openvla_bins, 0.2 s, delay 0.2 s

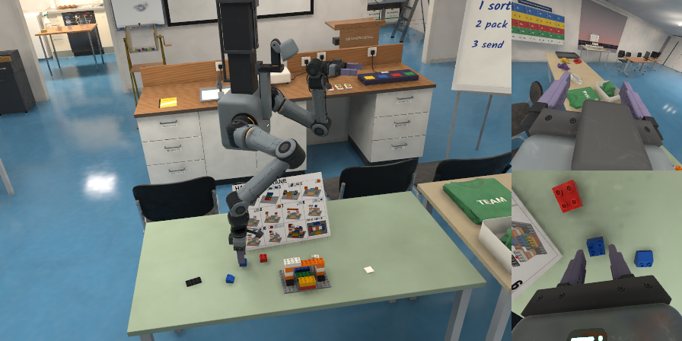R -60 369 1799, 6 86 50, -4 50 -86, 43. L 475 -472 1960, 90 15 -40, -43 45 -79, 94. Base. Camera 2014, -6 -87 -50

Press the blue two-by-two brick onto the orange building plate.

129 135 132 128 128 128 117 128 128 128 128 128 128 255 128 128 128
